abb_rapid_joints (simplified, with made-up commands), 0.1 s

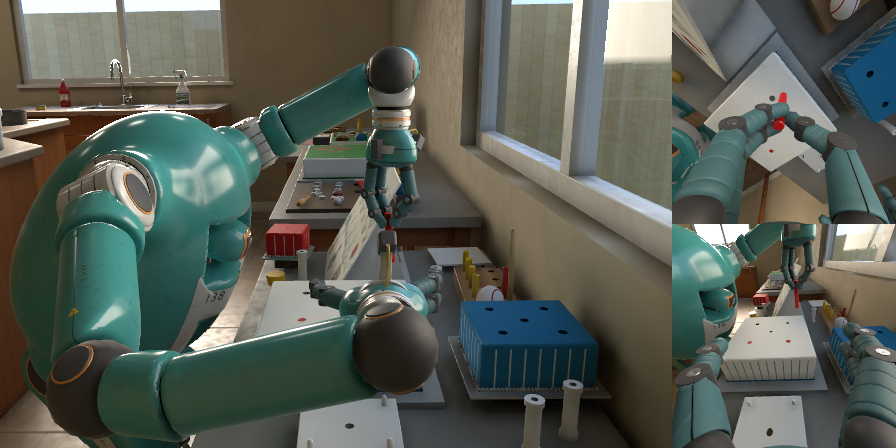R joints 58 66 -4 79 147 -100 16, 475 -262 211, -28 95 -14, 96 28 0, 126, tips 0 -73 145, 12 72 146, -12 71 147. L joints 143 48 -83 101 -64 89 54, 440 5 227, 0 0 -100, 88 -48 0, 0, tips 0 8 144, 12 -3 145, -12 -8 146. Torso joints 339. Base. Camera 623 -939 474, -27 93 -26, 96 28 -2
T_ROB_R: MoveAbsJ [57.8,65.9,-4.3,79.1,147.2,-100.5,15.6], v10, fine, tool0;
T_ROB_R: g_MoveTo 126.1;
T_ROB_R: Set_thumb [0.0,-72.7,145.3];
T_ROB_R: Set_index [11.5,71.6,146.4];
T_ROB_R: Set_middle [-11.5,71.3,146.6];
T_ROB_L: MoveAbsJ [143.2,48.3,-83.0,100.9,-63.6,89.5,54.1], v10, fine, tool0;
T_ROB_L: g_MoveTo 0.0;
T_ROB_L: Set_thumb [0.0,8.4,144.4];
T_ROB_L: Set_index [11.5,-2.5,145.1];
T_ROB_L: Set_middle [-11.5,-7.9,146.2];
Set_torso [338.7];
Set_base [0.0,0.0,0.0];

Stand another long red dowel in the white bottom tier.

T_ROB_R: MoveAbsJ [57.7,65.9,-4.4,79.0,147.1,-100.4,15.5], v10, fine, tool0;
T_ROB_R: Set_thumb [0.0,-72.8,145.0];
T_ROB_R: Set_index [11.5,71.0,146.4];
T_ROB_R: Set_middle [-11.5,71.7,146.4];
T_ROB_L: MoveAbsJ [144.2,44.8,-81.6,106.2,-62.5,86.9,59.3], v300, fine, tool0;
T_ROB_L: Set_thumb [0.0,2.5,141.9];
T_ROB_L: Set_index [11.5,0.3,143.4];
T_ROB_L: Set_middle [-11.5,-1.4,143.5];
